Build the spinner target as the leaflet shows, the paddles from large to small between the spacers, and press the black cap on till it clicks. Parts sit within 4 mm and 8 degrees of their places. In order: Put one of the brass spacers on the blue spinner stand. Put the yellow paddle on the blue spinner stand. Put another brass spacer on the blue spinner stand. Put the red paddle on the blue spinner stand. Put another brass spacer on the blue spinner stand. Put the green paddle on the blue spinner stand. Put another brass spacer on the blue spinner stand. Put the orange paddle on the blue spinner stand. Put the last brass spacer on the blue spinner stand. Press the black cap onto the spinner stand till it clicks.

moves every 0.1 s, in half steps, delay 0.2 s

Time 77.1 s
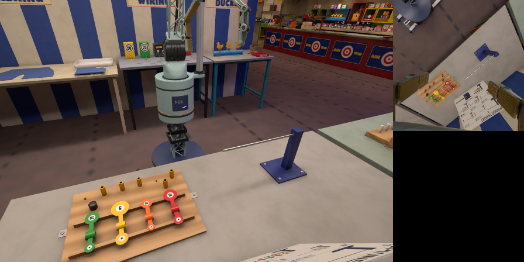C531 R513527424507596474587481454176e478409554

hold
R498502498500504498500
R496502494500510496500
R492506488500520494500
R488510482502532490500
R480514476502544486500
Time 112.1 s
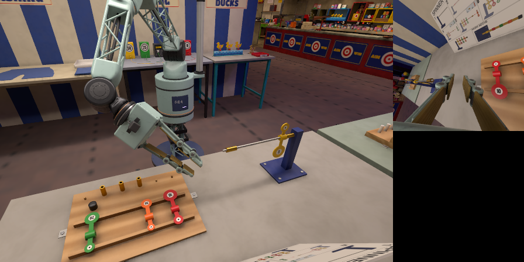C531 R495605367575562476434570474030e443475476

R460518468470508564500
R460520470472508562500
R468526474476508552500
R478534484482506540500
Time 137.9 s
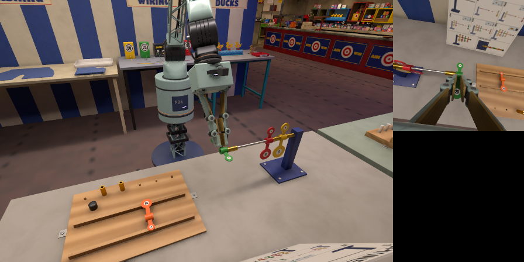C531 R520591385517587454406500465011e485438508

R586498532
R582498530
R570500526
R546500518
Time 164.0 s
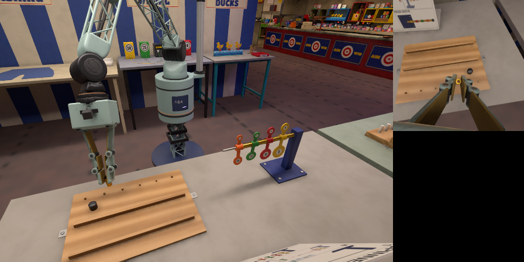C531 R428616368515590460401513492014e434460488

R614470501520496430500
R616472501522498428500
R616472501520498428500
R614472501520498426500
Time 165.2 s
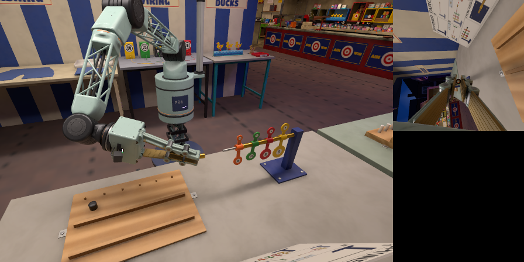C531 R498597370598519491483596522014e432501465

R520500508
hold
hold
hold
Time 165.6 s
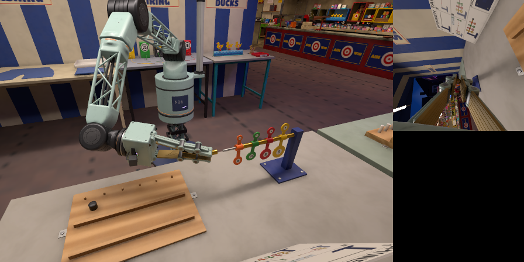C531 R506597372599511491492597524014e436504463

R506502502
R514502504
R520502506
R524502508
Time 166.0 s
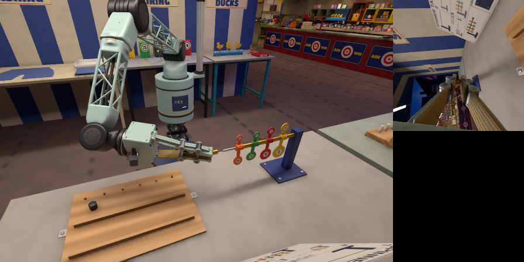C531 R507597373599511491491597524014e437504463

R528500510
R536500514
R544500518
R548500518
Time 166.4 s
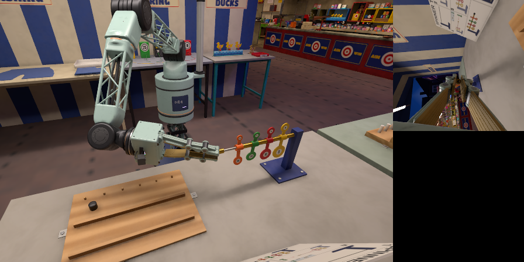C531 R512597374599511491492597524014e440503463

R538500516
R524500510
R512500506
hold
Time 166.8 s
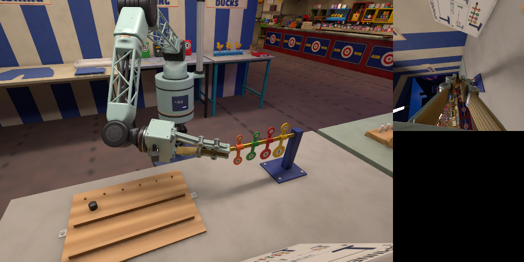C531 R521597378599511490492597524014e445499463

hold
hold
R498500502500500500516
hold
hold
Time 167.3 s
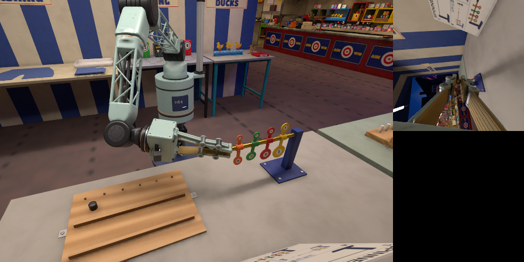C531 R522597378599511491491597524014e446499463

hold
hold
hold
hold
hold
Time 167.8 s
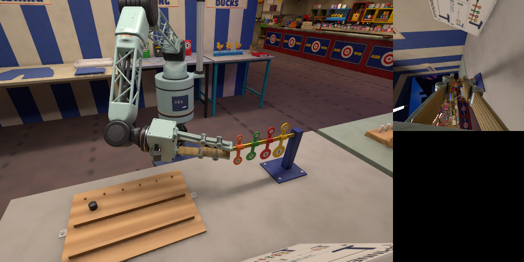C531 R522597378599511491491597524030e446499463

R486500502
R464498502
R432498500498500508500
R410500494494502518516
R394506485490502532500
R390516477486502544500
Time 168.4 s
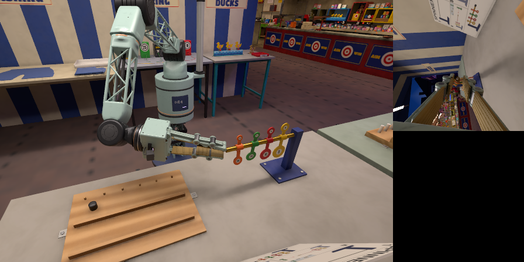C531 R514597378599513491489597523030e442498464

R390520473484502552500
R388520471484504556500
R390520469484504558500
R388520469482504558500
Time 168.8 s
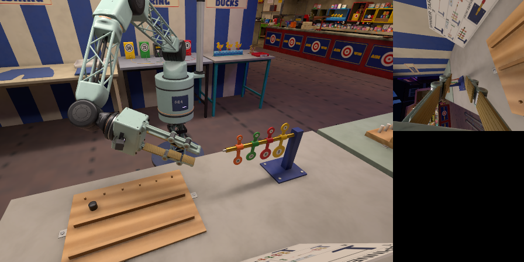C531 R491600374592537487465592514046e432488470

R388522469482504558500
R388520469484506558500
R390520469484506560500
R390520471482506560500
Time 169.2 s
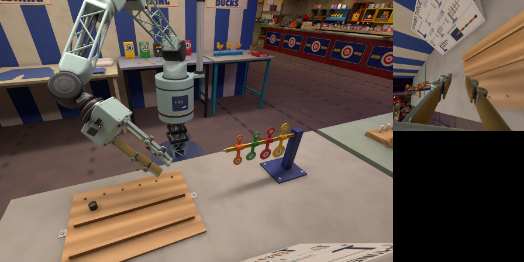C531 R467604368572565478434575504046e429477477

R388520469482506560500
R388520469482506560500
R390520469482508560500
R394520471484508560500
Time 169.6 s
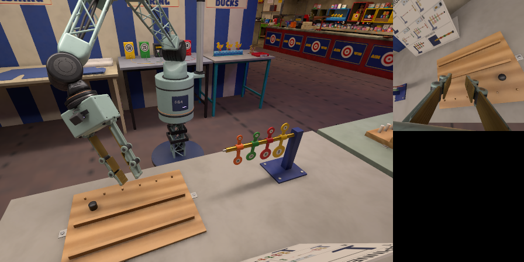C531 R443609362543584467411545498046e430469482

R414526476486506550500
R438534482488506538500
R464534492494504524500
R488530498498504514500
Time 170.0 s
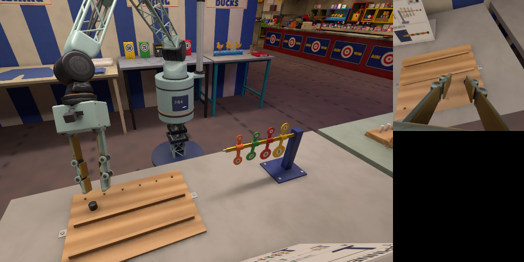C531 R422614356511589456401511497046e433466484

R498520500
hold
hold
R502510500
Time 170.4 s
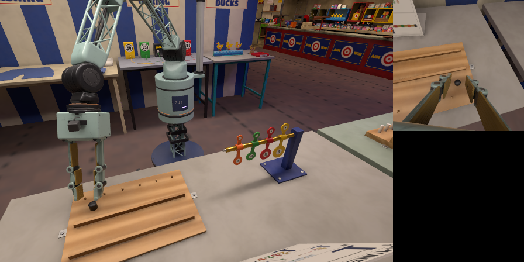C531 R417620355501588453400501499046e434468482

R502524500
R502538500
R502542502
R502536502
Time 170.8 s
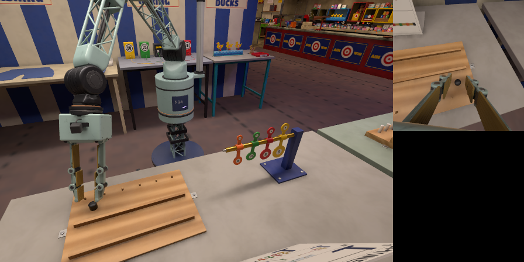C531 R417622355500589454400500499046e435469481

R500524502
hold
hold
R500500500
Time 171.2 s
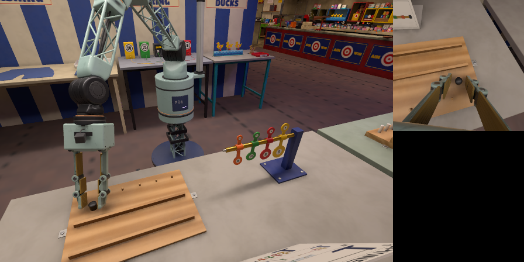C531 R417629355500588453400500500046e434473478

R500500500500500500460
R500500500500500500460
R500500500500500500460
R500500500500500500460
R500500500500500500471
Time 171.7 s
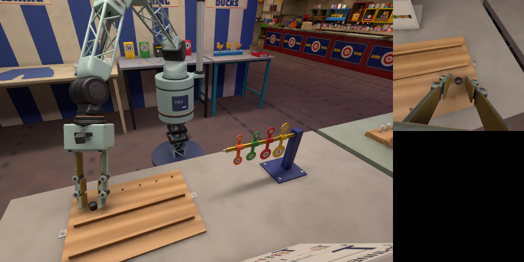C531 R417629355500588453400500500042e434473478

hold
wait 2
R500490500
R502476500
R510456502502500496500
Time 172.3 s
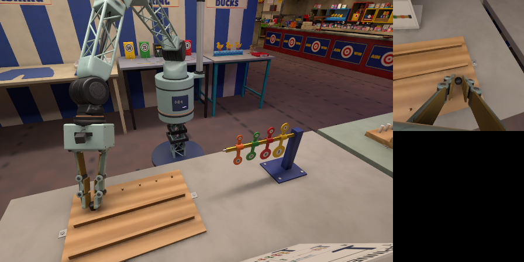C531 R417629355500588453400500500023e434473478

R522446504504500488500
R552448512512498472500
R584458516516498456500
R608464519520498444500
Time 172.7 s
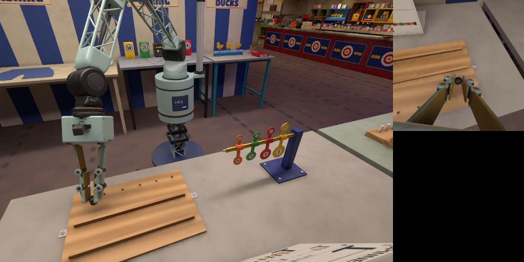C531 R419621356503589454400503500023e435468481

R620466521522496436500
R624466523522496430500
R624468523522496428500
R622468523522496426500
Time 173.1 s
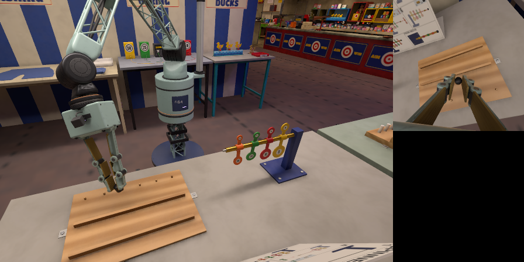C531 R440613360532589466406535504023e433468482

R620468523522496426500
R620466523522498426500
R620466523522498428500
R620468523522498428500
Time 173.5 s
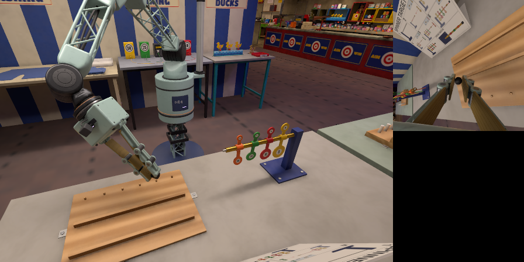C531 R466606365569570480431571513023e430479476

R618470523520498430500
R608476523516498442500
R594482522512500456500
R566490520506500472500
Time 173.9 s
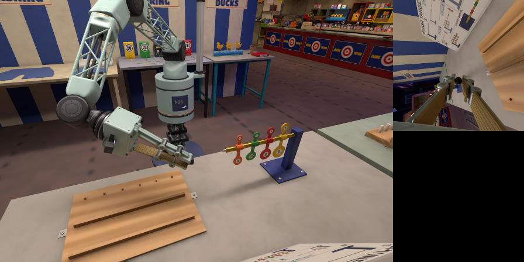C531 R492599370593535488469591526023e432493468

R542498514
R520502508502498496500
hold
R500500500
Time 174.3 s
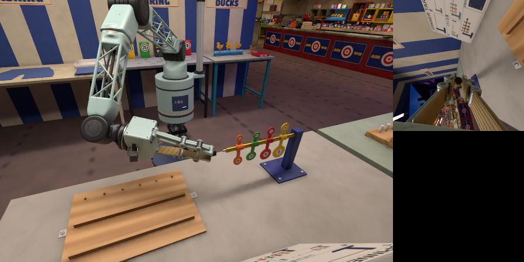C531 R507596374598516489488594531023e437498465

R500500500
hold
hold
R506500502
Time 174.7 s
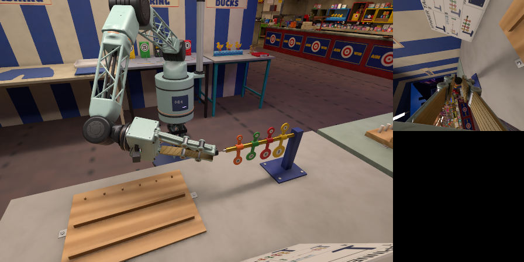C531 R508596374598516490488594532023e438499464

R512500504
R520500506
R524500508
R526500508
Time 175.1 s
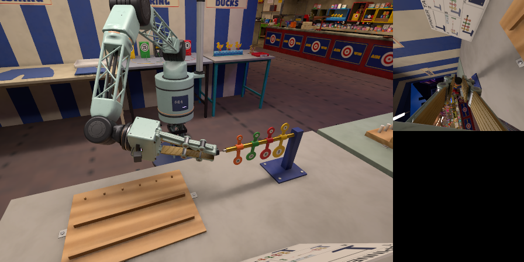C531 R509596374598516490488594532023e439498465

R524500508
R520500506
R518500506
R512500506
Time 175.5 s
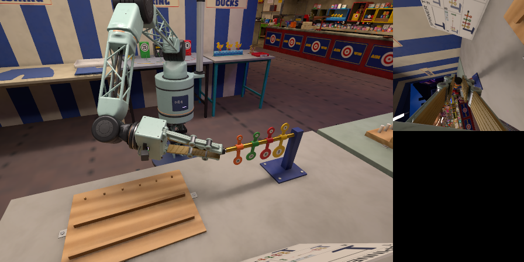C531 R514597376598516489488594532023e442497465

R512500506
hold
hold
R506500504
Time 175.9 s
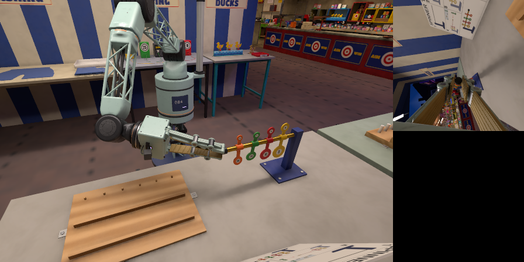C531 R515597376598516489488594532023e443496465

R502500502
R498500500
R496500500
R496500500
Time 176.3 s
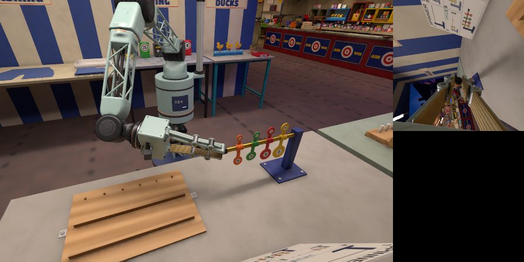C531 R515597376598516489488594532023e443496465

hold
hold
R496500500500500500527
R496500500
hold
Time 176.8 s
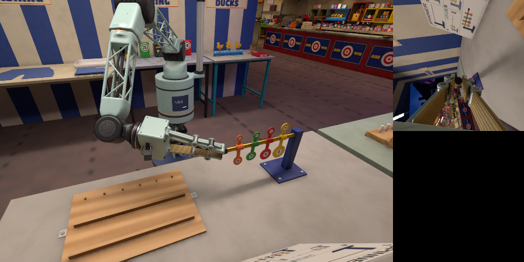C531 R515597376598516490488594532023e443497465

hold
hold
hold
R492500498
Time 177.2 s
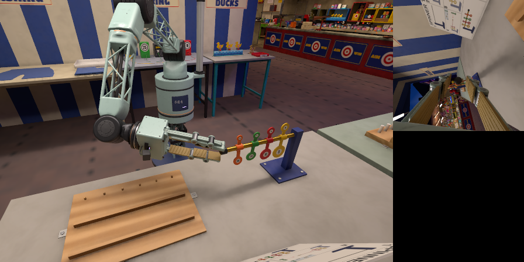C531 R514597376598516490488594532050e442497465

R478500492
R456496496
R438490506
R430480528
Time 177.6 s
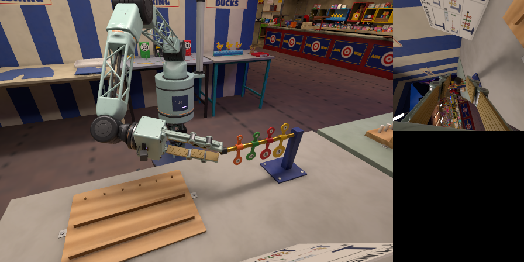C531 R511597375598516490488594532050e441497465

R434474552
R442468566
R444468572
R452472562
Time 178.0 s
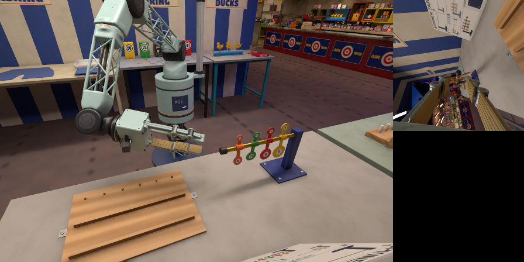C531 R497592383598516488489594532050e432492468

R464478548
R480488528
R492494514
R500498504
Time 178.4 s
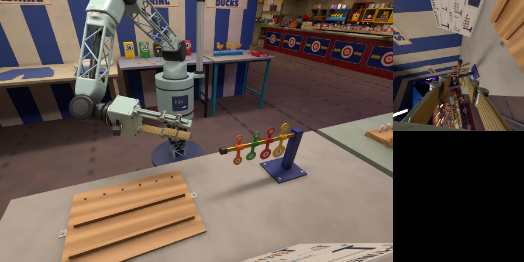C531 R488587395598516487489594532050e425481476

hold
hold
hold
hold
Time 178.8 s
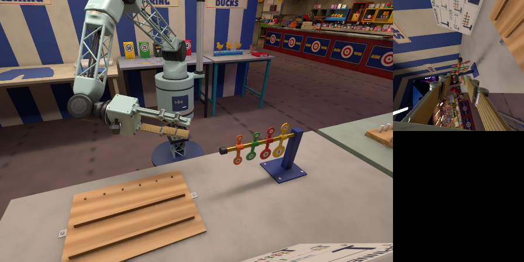C531 R487587396598516489488594532050e424481476

hold
hold
hold
hold
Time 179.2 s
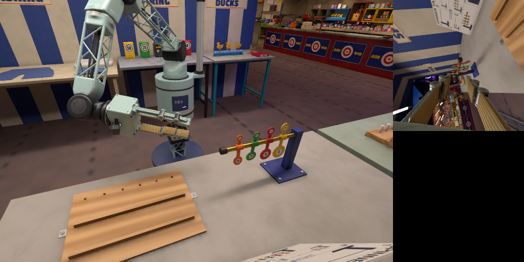C531 R488587396598516490488594532050e424481476

hold
hold
hold
hold
